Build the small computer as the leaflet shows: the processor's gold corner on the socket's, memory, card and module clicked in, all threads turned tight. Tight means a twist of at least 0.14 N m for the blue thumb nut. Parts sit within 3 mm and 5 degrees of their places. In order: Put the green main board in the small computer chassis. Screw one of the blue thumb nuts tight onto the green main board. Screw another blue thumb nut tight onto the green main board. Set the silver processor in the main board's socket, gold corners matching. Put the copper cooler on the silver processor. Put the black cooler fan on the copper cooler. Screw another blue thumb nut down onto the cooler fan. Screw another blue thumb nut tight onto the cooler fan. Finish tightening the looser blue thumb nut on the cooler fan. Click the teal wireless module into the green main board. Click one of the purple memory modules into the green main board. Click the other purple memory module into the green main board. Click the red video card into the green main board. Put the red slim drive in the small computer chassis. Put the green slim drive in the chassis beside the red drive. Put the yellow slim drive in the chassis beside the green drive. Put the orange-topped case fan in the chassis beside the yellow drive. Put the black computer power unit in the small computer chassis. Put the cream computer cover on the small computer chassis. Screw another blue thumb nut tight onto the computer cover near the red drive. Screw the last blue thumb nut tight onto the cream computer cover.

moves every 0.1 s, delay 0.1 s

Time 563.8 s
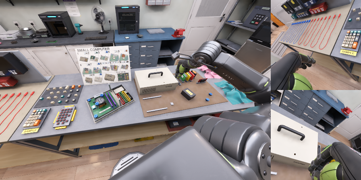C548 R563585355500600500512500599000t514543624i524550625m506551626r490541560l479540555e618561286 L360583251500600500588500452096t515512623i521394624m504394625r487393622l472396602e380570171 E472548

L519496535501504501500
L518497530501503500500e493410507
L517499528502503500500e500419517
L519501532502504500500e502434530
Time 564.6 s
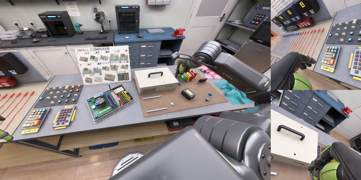C548 R563585354500600499512501599000t514543623i524550625m506551626r490541560l479540555e618561285 L376584280498600501582503443096t515512623i521394624m504394625r487393622l472396602e377515192 E472548

L504500506e500496508
hold
hold
hold
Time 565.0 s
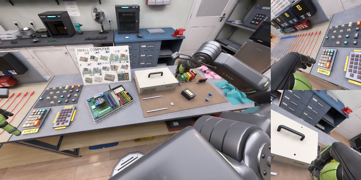C548 R563585355500600499511501599000t514543623i524550625m506551626r490541560l479540555e618561285 L377584282498600502582503442096t515512623i521394624m504394625r487393622l472396602e377514195 E472548

B500498499
B498492496
B496484493
B494474489
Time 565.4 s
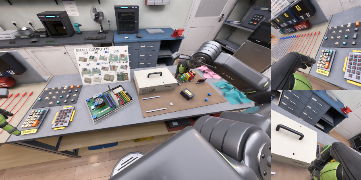C548 R564585355500600500512500599000t514543623i524550625m506551626r490541560l479540555e620561286 L377585282498600502582503442096t515512623i521394624m504394625r487393622l472396602e379514195 E472548

B493466485
B491458481
B489452478
B488448476
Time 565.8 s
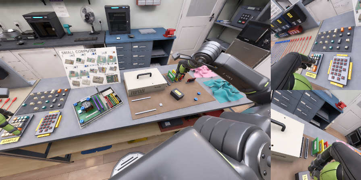C548 R564586355500600499512501599000t514543623i524550625m506551626r490541560l479540555e618561285 L377584282498600502582503442096t515512623i521394624m504394625r487393622l472396602e378514195 E472548

B487444475
B486443474
B486441473
B486442474
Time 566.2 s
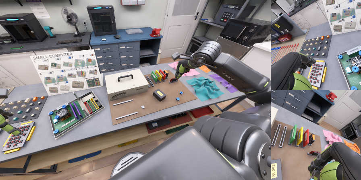C548 R564585354500600500512500599000t514543623i524550625m506551626r490541560l479540555e618561285 L377584282498600502582503442096t515512623i521394624m504394625r487393622l472396602e377514195 E472548

B487446476
B488449477
B490454479
B491460482
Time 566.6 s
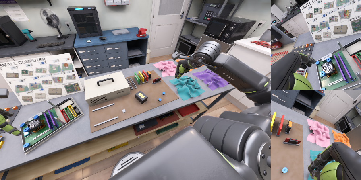C548 R563586354500600499511501599000t514543623i524550625m506551626r490541560l479540555e617561285 L376584281498600502582503442096t515512623i521394624m504394625r487393622l472396602e376515194 E472548

B492468485
B494476489
B497485493
B499494497
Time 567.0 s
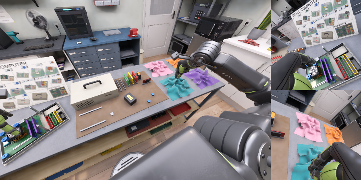C548 R562586354500600499511501599000t514543623i524550625m506551626r490541560l479540555e616561285 L376584281498600502582503442096t515512623i521394624m504394625r487393622l472396602e375515194 E472548

B500495497
B501488494
B501478490
B501469486
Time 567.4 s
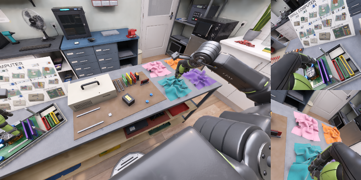C548 R564585355501600500511500599000t514543623i524550625m506551626r490541560l479540555e620561287 L377585282499600503582503442096t515512623i521394624m504394625r487393622l472396602e380515196 E472548

B502461482
B502455479
B502449476
B501446475
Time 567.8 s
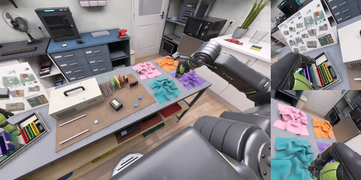C548 R564586355500600499512501599000t514543623i524550625m506551626r490541560l479540555e618561285 L377584282498600502582503442096t515512623i521394624m504394625r487393622l472396602e377514195 E472548

B501443474
B501442473
B502442472
B502444473
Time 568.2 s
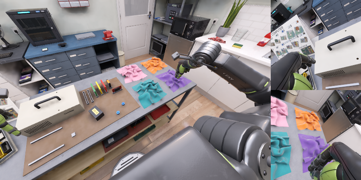C548 R563585355500600500512500599000t514543623i524550625m506551626r490541560l479540555e618561285 L377584282498600502582503442096t515512623i521394624m504394625r487393622l472396602e377514195 E472548

B502448476
B501453478
B501459480
B501466484
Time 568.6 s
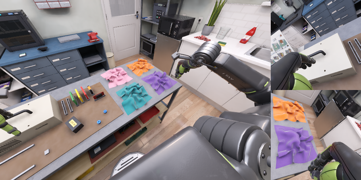C548 R563586354500600499512501599000t514543623i524550625m506551626r490541560l479540555e617561285 L376584281498600502582503442096t515512623i521394624m504394625r487393622l472396602e376515194 E472548

B501474488
B501483492
B501491496
hold
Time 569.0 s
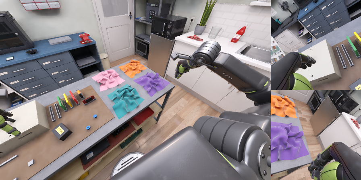C548 R563586354500600499511501599000t514543623i524550625m506551626r490541560l479540555e616561285 L376584281498600502582503442096t515512623i521394624m504394625r487393622l472396602e376515194 E472548

hold
hold
hold
hold
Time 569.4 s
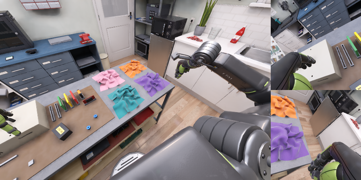C548 R563585355500600500511500599000t514543623i524550625m506551626r490541560l479540555e618561286 L377584282498600502582503442096t515512623i521394624m504394625r487393622l472396602e378514195 E472548

hold
hold
hold
hold
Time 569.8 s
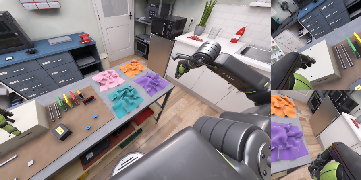C548 R563586355500600499511501599000t514543623i524550625m506551626r490541560l479540555e618561285 L377584282498600502582503442096t515512623i521394624m504394625r487393622l472396602e377514195 E472548

E512500
E539500
E572500
E598500
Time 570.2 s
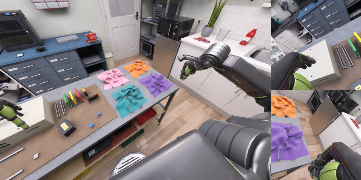C548 R580585344500600499525501597000t514543623i524550625m506551626r490541560l479540555e625561268 L385584298498600503573503432096t515512623i521394624m504394625r487393622l472396602e374514212 E480548

E608500
E599500
E572500
hold
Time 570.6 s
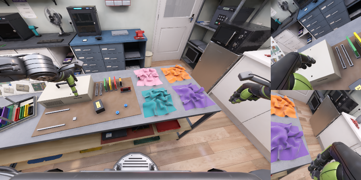C548 R622585299500600500563501577000t514543623i524550625m506551626r490541560l479540555e630561212 L425584339499600503538503407096t515512623i521394624m504394625r487393622l472396602e379514265 E505548

hold
hold
hold
hold
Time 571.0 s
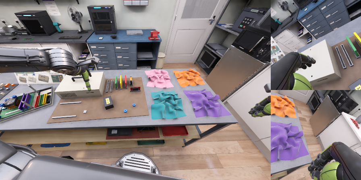C548 R626585292500600500568501574000t514543623i524550625m506551626r490541560l479540555e629561204 L432584343500600503532503405096t515512623i521394624m504394625r487393622l472396602e381514272 E508548

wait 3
Li501500500r500508501l500501501
Li502500500m501500500r500538496l502520507
Li502500500m502500500r502563471l505552498
Lr502553450l507562471
Lr502525452l505540452
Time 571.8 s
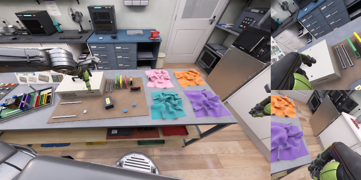C548 R626585292500600500568501574000t514543623i524550625m506551626r490541560l479540555e629561204 L432584343500600503532503405096t515512623i523394624m506394625r489456594l477449599e381514272 E508548

Lr501504474l502513463
Ll500500483
Lr500500498
Lr500500498l500499497
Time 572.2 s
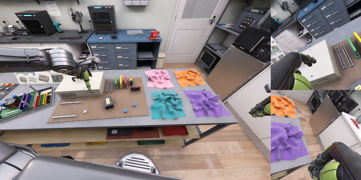C548 R626585292500600500568501574000t514543623i524550625m506551626r490541560l479540555e629561204 L432584343500600503532503405096t515512623i523394624m506394625r490460567l478462561e381514272 E508548

L498499499500499500500
L495498499500498499500
L491497499501497498500l501500500
L488497499501495498500e495502492
L485498499501494497500e495501490
